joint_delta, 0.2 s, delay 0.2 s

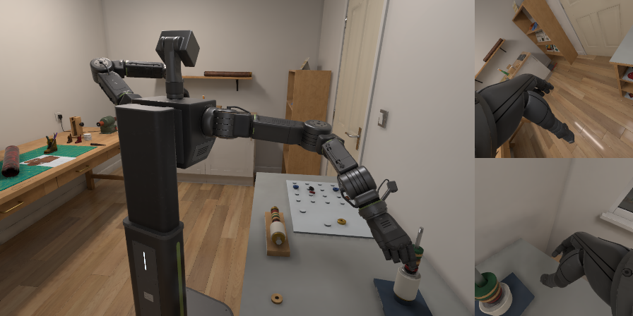R joints 80 64 109 87 -53 -46 -11, -102 -782 208, 21 -37 -90, -85 -52 2, 25, tips 13 13 105, 12 65 105, 5 37 62, -8 34 55, -18 33 50. L joints -8 121 31 125 98 -63 52, 446 265 432, 0 0 -100, -100 0 0, 81, tips 13 10 103, 18 -89 104, 3 -89 105, -11 -90 102, -24 -88 86. Torso joints 780. Base. Camera -752 -667 626, 85 42 -31, 45 -89 2

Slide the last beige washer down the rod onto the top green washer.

R501494497506502499500501t500500500i500500500m500500499r500500500l500500500 L493503500494500505497500 B464506406
